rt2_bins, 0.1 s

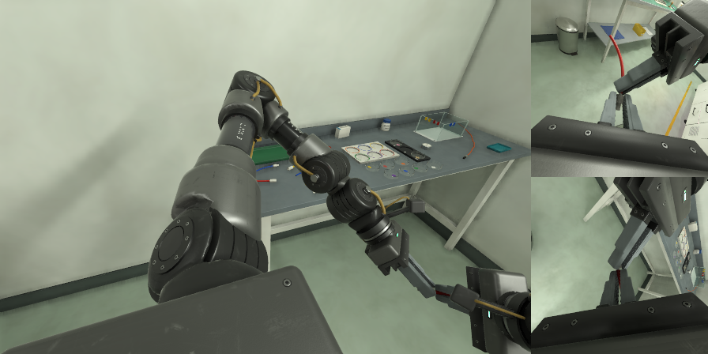R 461 203 158, 16 65 -74, 33 67 66, 6. L 444 227 154, 43 -73 -54, -75 -62 24, 13. Camera 78 84 576, 26 78 -57, 95 -31 0

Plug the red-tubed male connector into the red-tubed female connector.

0 128 128 128 128 128 128 254 128 128 128 128 128 128 200
